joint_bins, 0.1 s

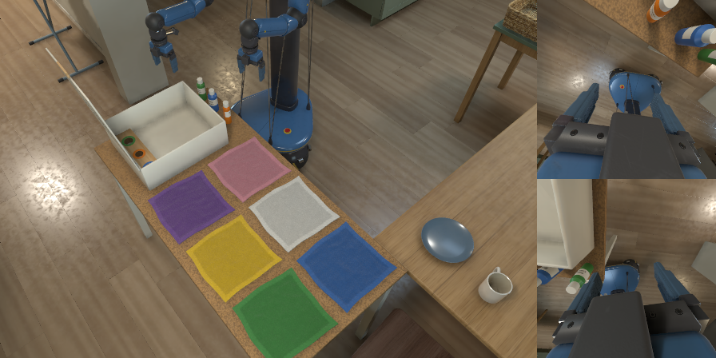R joints 1 21 83 0 -104 -1, 564 -225 169, 0 0 -100, 0 -100 0, 94. L joints -9 3 112 0 -115 9, 433 158 190, 0 0 -100, 0 -100 0, 94. Torso joints 789. Base. Camera 1627 1025 1408, -49 -33 -81, -53 85 -2

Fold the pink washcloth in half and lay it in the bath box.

128 128 128 128 128 128 163 128 128 128 128 128 128 163 128 128 128 128
